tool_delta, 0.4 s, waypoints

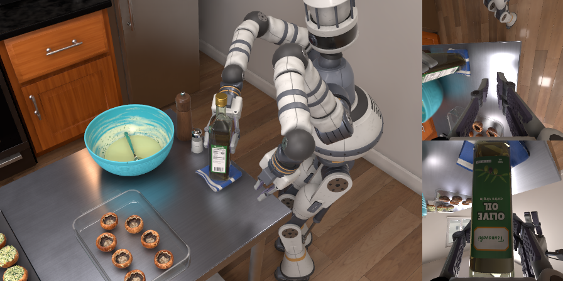R 25 824 904, -18 37 -91, 98 0 -20, 61. L 133 842 750, -23 93 29, 58 37 -72, 16. Camera 961, 0 67 74, 100 0 0

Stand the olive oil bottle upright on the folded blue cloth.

R502500501500501500529 L500500500
